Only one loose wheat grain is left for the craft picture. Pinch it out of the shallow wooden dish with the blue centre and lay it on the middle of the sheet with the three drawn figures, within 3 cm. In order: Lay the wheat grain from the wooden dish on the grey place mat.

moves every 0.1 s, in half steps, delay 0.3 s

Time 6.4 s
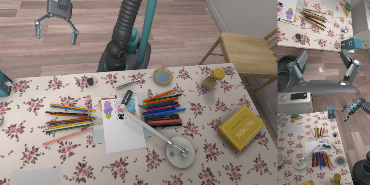C562 R440614357483571432412458478096e513606461

hold
R504500501498500500500
R508502500492500500500
R519506498484498500500
R529510498475498501500
R539512499467498501500
R546514498463500500500
R549514499461500499500
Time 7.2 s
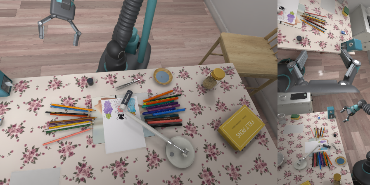C562 R442614357484566426412456481096e516608463

R553512500461498499500
R556512498460498497500
R560514499460498495500
R564514500463496492500
R569514501464492488460
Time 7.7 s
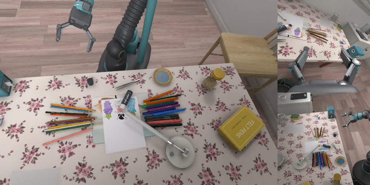C562 R455618356484537409412452495096e527618477

R572514500469490485460
R571514502475490482460
R567512501482488481500
R549508501489490485460
R531506501496494491460
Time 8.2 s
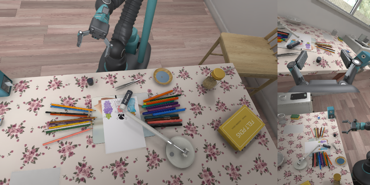C562 R472622356491508401408462505096e520629499

R520504501499496494461
R518504500501496494500
R518502500501496494500
R518502500501496496500
R518504500501496496500
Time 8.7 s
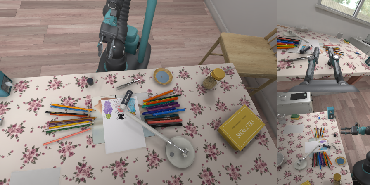C562 R483624357498502400404472501023e497633510

R516504500499496494500
R518500500499496494500
R518498500497496495500
R520500501499496496500
R527504500504494493500e440498493
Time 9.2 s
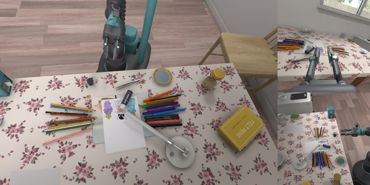C562 R487625357502501400403477498024e488633511

R539508501510492490500
R551514501515490487500
R559516501518486486500
R566514501520486486500
R574512500525488487500
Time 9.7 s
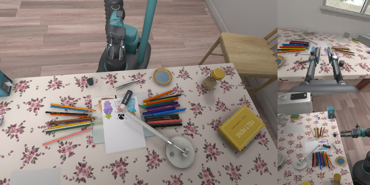C562 R494625357507503400402483493024e475633510

R580514500533488491500
R580516502536488496500
R578516501537490500500
R576514501538492503500
R574514500540494505500
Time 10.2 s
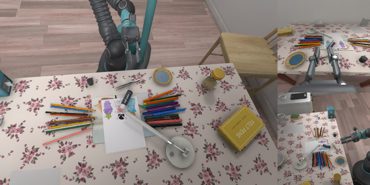C562 R512629357519525405402497480024e447627493

R571516502539496507500
R569518501537496508500
R564518498533496509500
R554518496529496509500
R544518496523498507500
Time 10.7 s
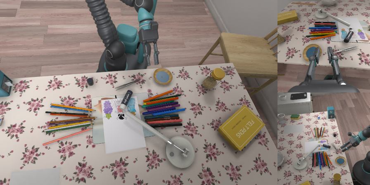C562 R532633357522557420403501474024e447614470

R528516496515498505500
R515514495509500504500
R505510495
R502504498502500500500
hold
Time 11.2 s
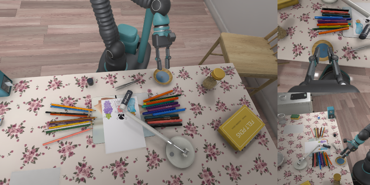C562 R543637357519573435404500472024e458605457

hold
hold
R501504496500500500485
R502512490
R503522486
R504528484
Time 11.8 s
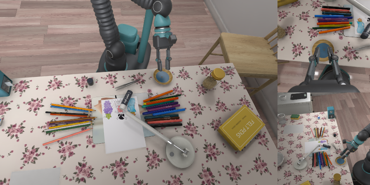C562 R544638356518574436404500473024e460605456

R503528486
R502524490500502500500
R501520494
R501518496
R501512496
